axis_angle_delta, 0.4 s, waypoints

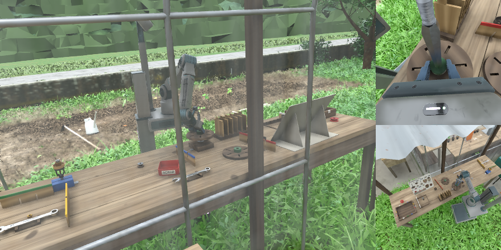R 162 -393 912, 53 52 -67, 69 -72 0, 40. Base. Camera -288 -1989 1464, 22 93 -29, 96 -25 -9

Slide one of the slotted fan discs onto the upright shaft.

position: -0.1 0.1 -3.1; rotation: -0.15 0.55 0.82 1.0; gripper: 3.0
base: 0.0 0.0 0.0
